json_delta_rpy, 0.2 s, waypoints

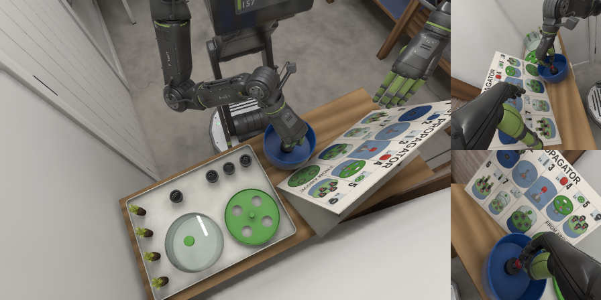R 376 -4 82, 1 0 -100, 84 54 1, 0, tips 16 45 122, 23 53 124, 6 52 123, -10 40 63, -21 40 57. L 363 249 218, 1 1 -100, -60 80 0, 96, tips 15 12 123, 21 -106 124, 4 -106 125, -13 -107 122, -28 -104 102. Base. Camera 654 -213 811, -38 2 -93, 27 96 -9

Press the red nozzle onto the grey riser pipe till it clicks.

{"right": {"position": {"x": 0.0, "y": 0.0, "z": -6.0}, "rotation": {"roll": 0.4, "pitch": 0.3, "yaw": 0.0}, "thumb": {"thumb_x": -0.1, "thumb_y": -4.6, "thumb_z": 1.1}, "index": {"index_x": 0.0, "index_y": 1.0, "index_z": 1.0}, "middle": {"middle_x": -0.1, "middle_y": 3.3, "middle_z": 1.1}, "ring": {"ring_x": 0.0, "ring_y": 0.0, "ring_z": -3.0}, "little": {"little_x": 1.1, "little_y": 0.7, "little_z": -1.7}}, "left": {"position": {"x": 0.3, "y": -0.1, "z": 0.0}, "rotation": {"roll": 0.0, "pitch": 0.1, "yaw": 0.3}}, "base": {"forward": -0.1, "left": -0.2, "turn_left": 0.0}}
